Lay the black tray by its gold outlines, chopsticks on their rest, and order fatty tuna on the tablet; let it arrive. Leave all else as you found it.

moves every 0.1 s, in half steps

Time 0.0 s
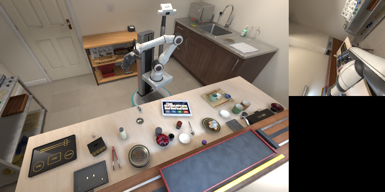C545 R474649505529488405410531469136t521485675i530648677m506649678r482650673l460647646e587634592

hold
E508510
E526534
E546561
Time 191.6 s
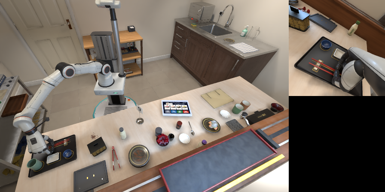C545 R329739353505598521535518408000t525556655i526577657m510564589r485561579l469559572e359633450

R502506502
R500506502
R500506502
R500506502
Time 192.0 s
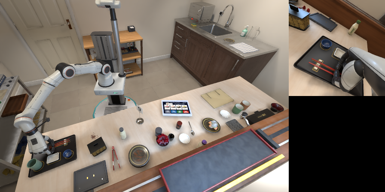C545 R329741353505598521535518408000t525556655i526577657m510564589r485561579l469559572e359633449

R502498502
hold
hold
R500498502
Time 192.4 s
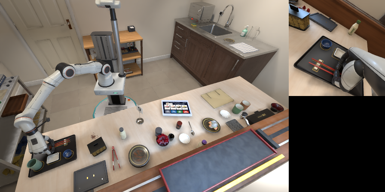C545 R329741353505598521535518408000t525556655i526577657m510564589r485561579l469559572e359633449

hold
hold
R500496502
R500496502500502500500
hold
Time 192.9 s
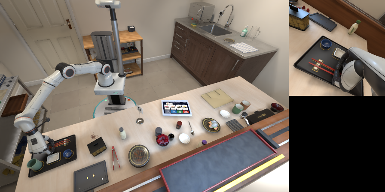C545 R329740353505598521534518408000t525556655i526577657m510564589r485561579l469559572e359633449

hold
Rt502504498i501496498
Rt500501499i500499499
Rt500499500i500501500
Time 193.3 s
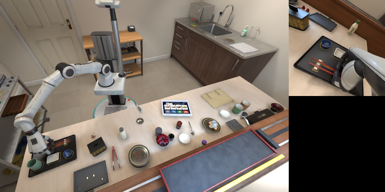C545 R329740353505598521534518408000t525556655i526577657m510564589r485561579l469559572e359633449

Ri500502500
Rt500498500i500503500
Rt500495500i499505500m500498506r500498505l501498505
Rm500497510l500498504
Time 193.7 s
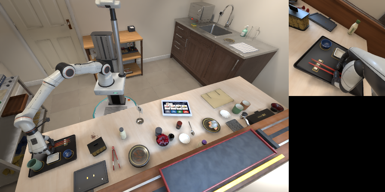C545 R329740353505598521534518408000t525552655i526582657m510562593r485560583l469558575e359633449

Rm499498511r500497509l501497508
Rm499500504r500499506l500499505
Rm500500503r500501505l500500504
R502494502t499500500m500500503r500500503l501500502
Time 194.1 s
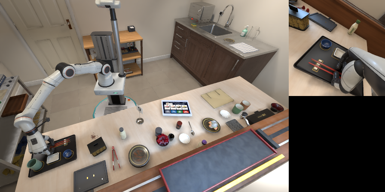C545 R329740353505598521534518408001t525550655i525583657m509561601r486559590l469556581e359633449

R502482502i500500499r500499504l501500502
R502466502498500500500m500500503r500499502l501500502
R505450503488502504500m500501503r500499502l501500502
R507438509481504505500
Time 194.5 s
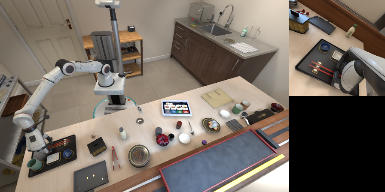C545 R329733353504599516533514407001t524550655i526584657m509561605r486557594l470556584e360628452

R516430514473504506500l500499501
R523430517469506509500
R529432520467506509500
R531436519467506509500
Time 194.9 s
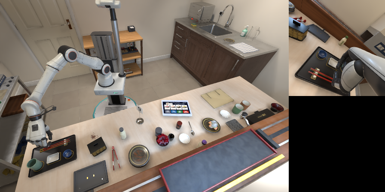C545 R334718355498600492529493405001t524551655i526584656m509562605r486557594l469555585e368609465

R531442519469506509500l501500500
R533444519471506508500
R531450518475504508500
R527454516479504507500
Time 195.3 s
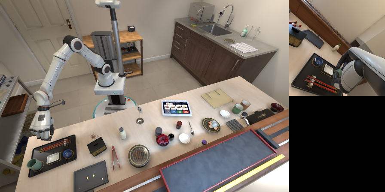C545 R339707358491596473526477406001t524551655i526584656m509562605r486557594l470555585e377596478

R522462513485502506500
R520470509488502504500
R511482504
R504494501498500500500
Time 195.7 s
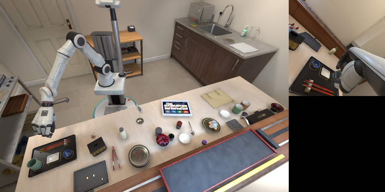C545 R343701359487593465525469408001t524551655i526584656m509562605r486557594l470555585e381592484

hold
hold
Rt501500500i500500501
Rt517506503i498515508m500499506r500500501
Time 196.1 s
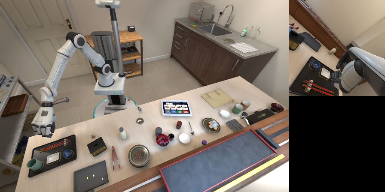C545 R343701359487593465525469408001t525551655i525585658m509562606r486557594l470555585e381592484

Rt548528498i495556513m498512542r500498520l500499506
Rt561551482i503591497m494572572r496534566l495511541
Rt545567462i512587477m497636541r490606567l483559562
Rt509567454i512550477m500628494r490646512l470607531
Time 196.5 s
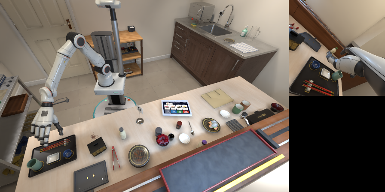C545 R343701359487593465525469408044t596614629i531687652m504672676r478633673l455592646e381592483

Rt492545465i509519486m502568472l480601489
Rt491517486i505509491m501519486r500527484l493546481
Rt499497503i498491509m500498501r501498501l500511490
R500498502t496478516i488447534m499449524r502463522l501493506
